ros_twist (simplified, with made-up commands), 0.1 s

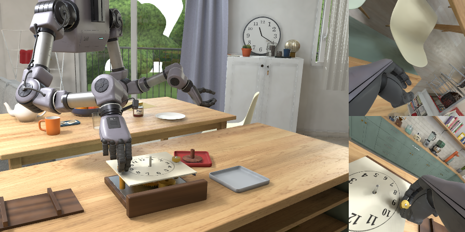R 487 -559 945, 1 1 -100, 63 -77 0, 17, tips 14 30 124, 22 63 125, 5 63 125, -12 41 58, -27 38 53. L 557 309 999, 84 55 4, -3 -2 100, 17, tips 15 -31 124, 22 -62 125, 5 -63 125, -12 -63 121, -32 -64 109. Base. Camera 891 -1374 1301, -29 93 -23, 95 31 2

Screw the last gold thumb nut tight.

right_twist: {linear: {x: -0.004, y: 0.005, z: 0.000}, angular: {x: -0.04, y: -0.02, z: -1.97}}
right_gripper: {position: 0.002}
right_thumb: {thumb_x: 0.000, thumb_y: 0.000, thumb_z: 0.000}
right_index: {index_x: 0.000, index_y: 0.000, index_z: 0.000}
right_middle: {middle_x: 0.000, middle_y: 0.000, middle_z: 0.000}
right_ring: {ring_x: 0.000, ring_y: 0.000, ring_z: 0.000}
right_little: {little_x: 0.000, little_y: 0.000, little_z: 0.000}
left_twist: {linear: {x: 0.000, y: 0.000, z: 0.000}, angular: {x: 0.00, y: 0.00, z: 0.00}}
left_gripper: {position: 0.016}
left_thumb: {thumb_x: 0.000, thumb_y: 0.000, thumb_z: 0.000}
left_index: {index_x: 0.000, index_y: 0.000, index_z: 0.000}
left_middle: {middle_x: 0.000, middle_y: 0.000, middle_z: 0.000}
left_ring: {ring_x: 0.000, ring_y: 0.000, ring_z: 0.000}
left_little: {little_x: 0.000, little_y: 0.000, little_z: 0.000}
cmd_vel: {linear: {x: 0.000, y: 0.000}, angular: {z: 0.00}}
